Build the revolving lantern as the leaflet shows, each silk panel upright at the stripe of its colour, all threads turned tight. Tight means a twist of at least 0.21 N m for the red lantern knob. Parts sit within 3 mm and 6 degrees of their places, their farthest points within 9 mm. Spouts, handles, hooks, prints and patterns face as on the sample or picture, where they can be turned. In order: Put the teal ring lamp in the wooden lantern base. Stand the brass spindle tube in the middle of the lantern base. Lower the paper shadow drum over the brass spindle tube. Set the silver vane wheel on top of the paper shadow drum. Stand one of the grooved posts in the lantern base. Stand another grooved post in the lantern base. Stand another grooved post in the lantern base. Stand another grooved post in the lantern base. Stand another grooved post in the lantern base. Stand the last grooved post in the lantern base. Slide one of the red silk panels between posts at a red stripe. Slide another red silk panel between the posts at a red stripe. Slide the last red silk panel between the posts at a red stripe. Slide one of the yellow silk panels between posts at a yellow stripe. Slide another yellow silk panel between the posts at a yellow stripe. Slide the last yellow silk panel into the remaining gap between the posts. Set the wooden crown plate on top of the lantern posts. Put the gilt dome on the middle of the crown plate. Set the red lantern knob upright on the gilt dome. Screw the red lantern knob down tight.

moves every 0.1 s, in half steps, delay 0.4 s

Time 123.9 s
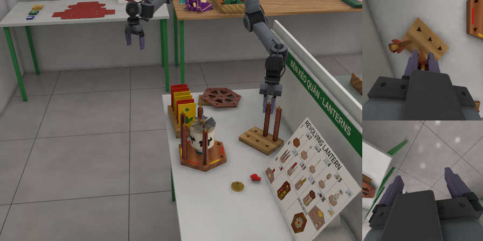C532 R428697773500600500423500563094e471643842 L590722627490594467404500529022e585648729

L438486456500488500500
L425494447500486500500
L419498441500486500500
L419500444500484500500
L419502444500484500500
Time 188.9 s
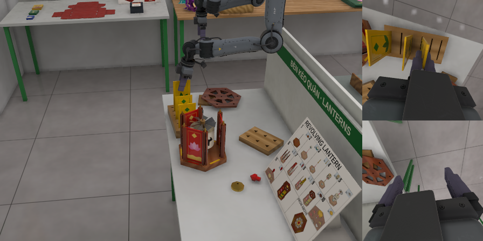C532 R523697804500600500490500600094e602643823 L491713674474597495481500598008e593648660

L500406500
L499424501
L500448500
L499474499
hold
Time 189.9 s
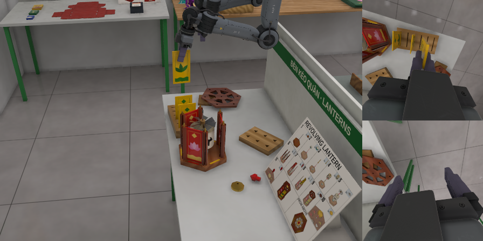C532 R523697804500600500490500600094e602643823 L491676674475597495481500598008e591650678

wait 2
B500496500
B500486500
B500472500
B500459500
B500449500
L499500501 B500443500
B500442500
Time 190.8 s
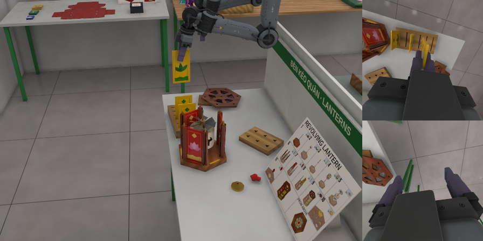C532 R523698807500600500490500600094e601643825 L491676677475597495481500598008e590650680

B500446500
B500454500
L500500497 B500465500
B500478500
hold
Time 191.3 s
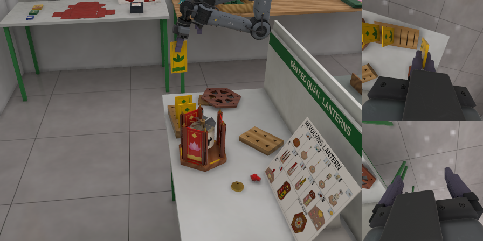C532 R520697837500600500490500600094e599643853 L488677707475597495481500598008e587650708

hold
hold
hold
hold
hold
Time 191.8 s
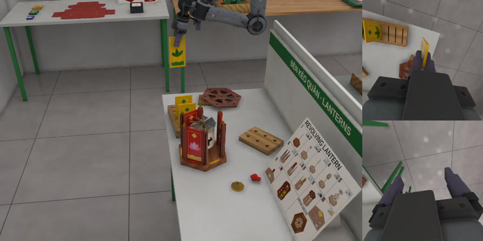C532 R518697851500600500490500600094e597643870 L486677721475597495481500598008e586650724

L500500497500498500500
L505500485500490500500
L511498471500480500500
L516498458500472500500
L518498448500466500500
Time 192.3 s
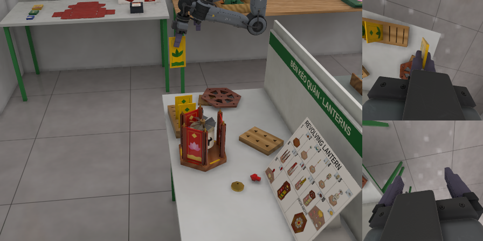C532 R519697850500600500490500600094e597643869 L486677720475597495481500598008e586650724

L520498444500462500500
L520498444500462500500
L521496446500462500500
L521496446500462500500
L521498446499462499500
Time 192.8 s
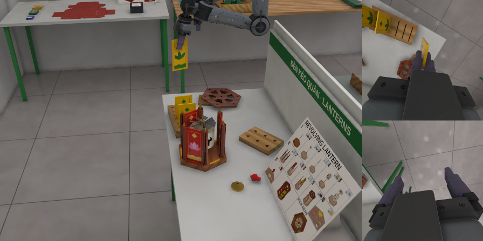C532 R518697850500600500490500600094e597643869 L490676710476597489458500591008e588650720

L520498447499464499500
L520498444500462500500
L521498446500462500500
L522498447500464500500
L521498446499464501500
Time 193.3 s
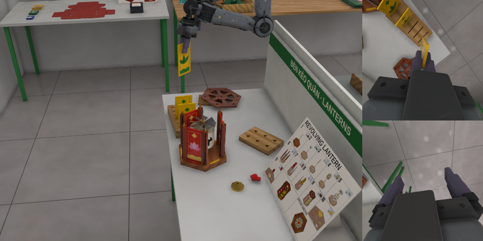C532 R518697850500600500490500600094e597643869 L496675695482597481428500569008e591649713

L521498446497462500500
L521498449499462499500
L520496447500462500500
L521498449500462500500
L522498447500464500500
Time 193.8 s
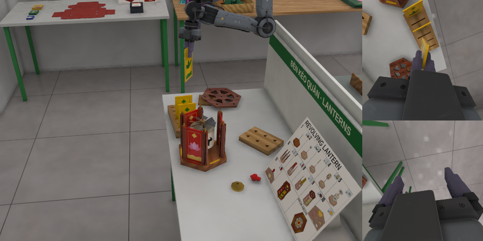C532 R518697850500600500490500600094e597643869 L501675681489597477410500543008e593648707

L521496446500464500500
L521496449500462500500
L521498449500462500500
L522498447500462500500
L521498449499464499500e489496485
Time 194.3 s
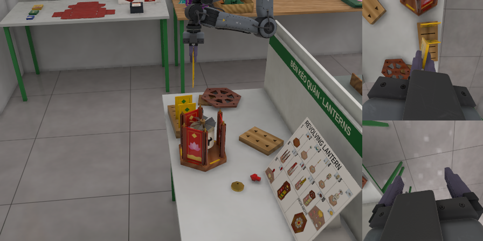C532 R519697850500600500490500600094e597643869 L508674665499597474400500504008e592647702

L521498449499464499500e490496483
L521496449500462500500
L522498447500462500500
L521500449500464500500
L519502450499464501500
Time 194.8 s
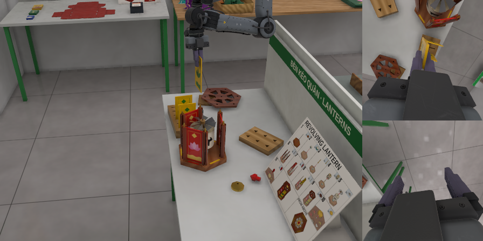C532 R518697850500600500490500600094e597643869 L513674650509597475405500468008e590646697

L519506450499462501500
L522508450499462499500
L521508449499462499500
L519508450500464500500
L518510454500466500500
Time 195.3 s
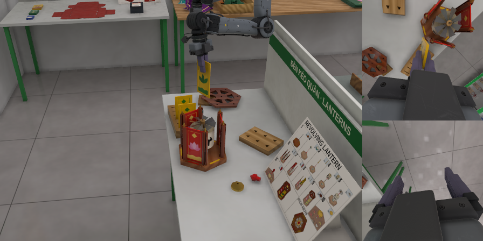C532 R518697850500600500490500600094e597643869 L519674636516597480423500436008e587644690

L515508462500472500500
L511504474500480500500
L506502486499490501500
hold
hold
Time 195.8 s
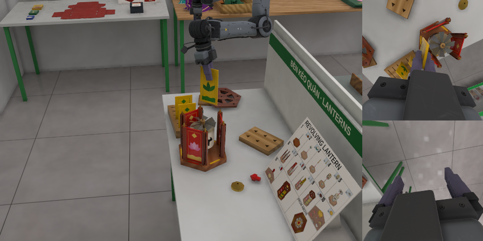C532 R518697850500600500490500600094e597643869 L524676624522597486447500415008e583641684

hold
hold
L500504500
L500510500501500499500
L500512500
L500512500
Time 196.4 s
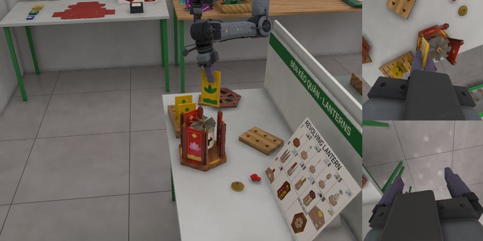C532 R518697850500600500490500600094e597643869 L526677620523597488455500411008e582640682

L500512500
L500510500
L500510500
L500512500
L501512501
